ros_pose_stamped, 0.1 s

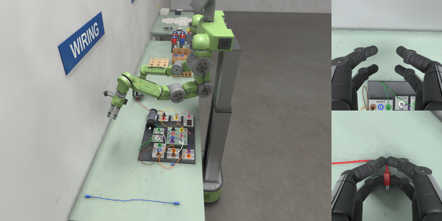R 557 -255 822, 30 28 -91, 69 -73 0, 0, tips 18 -7 146, 18 7 146, -18 12 146, -18 -12 146. L 569 336 1087, 41 0 -91, 0 -100 0, 30, tips 18 23 147, 18 -23 147, -18 -23 147, -18 23 146. Base. Camera 164 1415 1925, 7 -80 -59, -100 -8 0
right_pose: {position: {x: 0.5567, y: -0.2547, z: 0.8221}, orientation: {x: -0.908, y: -0.363, z: -0.194, w: 0.075}}
right_gripper: {position: 0.0000}
right_thumb: {thumb_x: 0.0184, thumb_y: -0.0072, thumb_z: 0.1456}
right_index: {index_x: 0.0184, index_y: 0.0067, index_z: 0.1455}
right_middle: {middle_x: -0.0184, middle_y: 0.0123, middle_z: 0.1459}
right_ring: {ring_x: -0.0184, ring_y: -0.0121, ring_z: 0.1458}
left_pose: {position: {x: 0.5686, y: 0.3356, z: 1.0867}, orientation: {x: -0.978, y: 0.002, z: -0.208, w: 0.001}}
left_gripper: {position: 0.0296}
left_thumb: {thumb_x: 0.0184, thumb_y: 0.0228, thumb_z: 0.1469}
left_index: {index_x: 0.0184, index_y: -0.0228, index_z: 0.1466}
left_middle: {middle_x: -0.0184, middle_y: -0.0228, middle_z: 0.1466}
left_ring: {ring_x: -0.0184, ring_y: 0.0229, ring_z: 0.1463}
base: {forward: 0.0000, left: 0.0000, turn_left: 0.000}

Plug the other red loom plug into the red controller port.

right_pose: {position: {x: 0.5567, y: -0.2548, z: 0.8253}, orientation: {x: -0.909, y: -0.362, z: -0.193, w: 0.078}}
right_thumb: {thumb_x: 0.0184, thumb_y: -0.0012, thumb_z: 0.1426}
right_index: {index_x: 0.0184, index_y: -0.0013, index_z: 0.1415}
right_middle: {middle_x: -0.0184, middle_y: 0.0003, middle_z: 0.1419}
right_ring: {ring_x: -0.0184, ring_y: -0.0010, ring_z: 0.1418}
left_pose: {position: {x: 0.5693, y: 0.3353, z: 1.0864}, orientation: {x: -0.978, y: 0.002, z: -0.207, w: 0.001}}
left_gripper: {position: 0.0298}
left_index: {index_x: 0.0184, index_y: -0.0229, index_z: 0.1465}
left_middle: {middle_x: -0.0184, middle_y: -0.0229, middle_z: 0.1465}
left_ring: {ring_x: -0.0184, ring_y: 0.0230, ring_z: 0.1462}
base: {forward: 0.0000, left: -0.0001, turn_left: 0.000}
